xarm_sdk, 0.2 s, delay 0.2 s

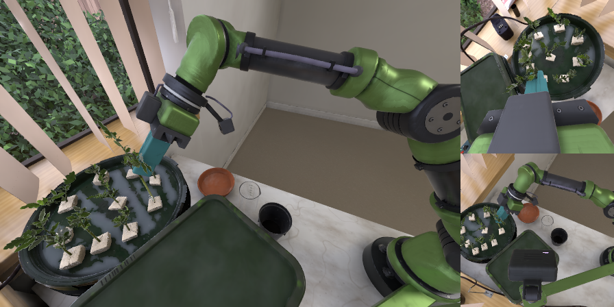R 291 541 1048, -16 65 -74, 99 12 -12, 3. Camera 58 471 1253, 69 -26 -67, -35 -94 0
arm.set_servo_cartesian([290.6, 540.9, 1048.5, -171.0, -41.6, 90.7])
arm.set_gripper_position(27)

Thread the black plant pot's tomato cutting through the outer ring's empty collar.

arm.set_servo_cartesian([291.1, 542.2, 1041.6, -171.0, -41.6, 90.7])
arm.set_gripper_position(41)
